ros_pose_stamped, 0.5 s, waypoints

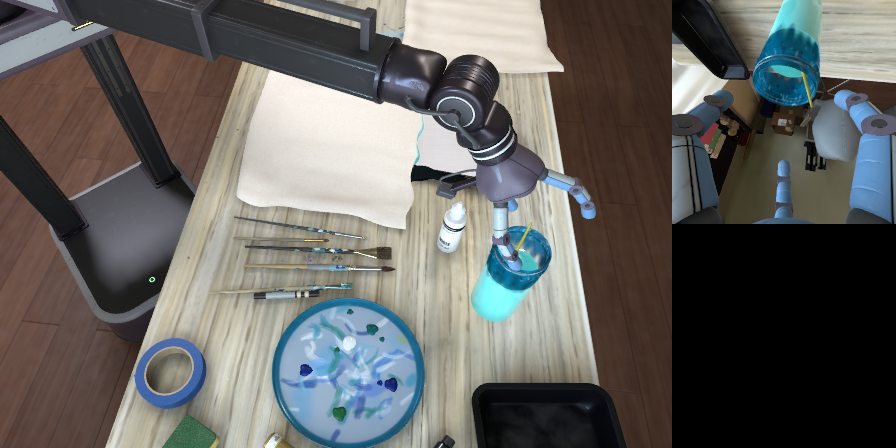R 991 467 252, 54 27 -80, -28 95 13, 124, tips 0 -70 147, 60 35 147, -60 35 147. Camera 1132 -1 862, -45 32 -83, 61 79 -2
pose: {position: {x: 0.9912, y: 0.4666, z: 0.2523}, orientation: {x: -0.116, y: 0.941, z: 0.106, w: 0.301}}
gripper: {position: 0.1236}
thumb: {thumb_x: 0.0000, thumb_y: -0.0699, thumb_z: 0.1468}
index: {index_x: 0.0604, index_y: 0.0351, index_z: 0.1472}
middle: {middle_x: -0.0601, middle_y: 0.0350, middle_z: 0.1465}

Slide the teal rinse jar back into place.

pose: {position: {x: 0.9922, y: 0.4572, z: 0.2382}, orientation: {x: -0.199, y: 0.943, z: 0.066, w: 0.259}}
gripper: {position: 0.1244}
thumb: {thumb_x: 0.0000, thumb_y: -0.0701, thumb_z: 0.1467}
index: {index_x: 0.0607, index_y: 0.0353, index_z: 0.1471}
middle: {middle_x: -0.0609, middle_y: 0.0354, middle_z: 0.1471}
